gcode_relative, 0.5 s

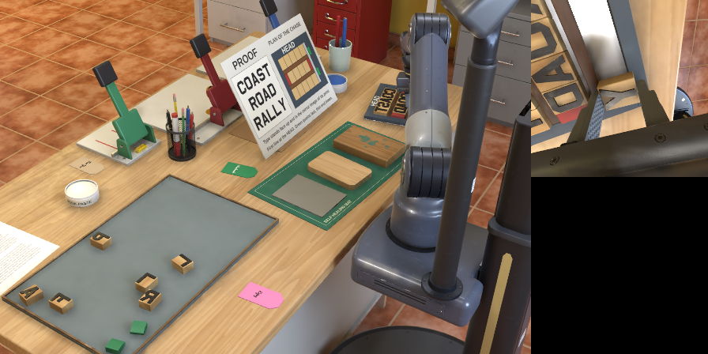R 307 -540 45, -17 -4 -98, -96 -23 17, 41. Base. Camera -415 1382 1189, 46 -68 -57, -83 -55 0

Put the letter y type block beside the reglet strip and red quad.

G91 G1 X1.8 Y0.6 Z-5.5 A1.9 B-7.6 C-0.2 S34.9
